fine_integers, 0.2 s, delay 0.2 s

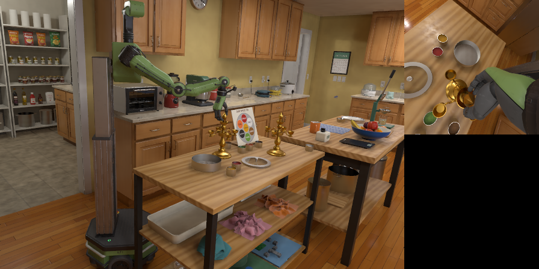R 657 -182 268, 43 33 -84, -70 -47 -54, 39, tips 14 20 124, 24 73 125, 6 74 125, -10 40 63. Base. Camera 218 -1988 640, 16 95 -26, 99 -15 5
65669,-18177,26833,-23041,12084,-3146,3888,1413,1962,12416,2352,7332,12550,641,7368,12540,-981,3975,6341,0,0,0

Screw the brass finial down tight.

65857,-18150,26808,-25283,1753,-360,3851,1432,1983,12418,2325,7389,12547,598,7378,12500,-981,3983,6580,4,0,-6
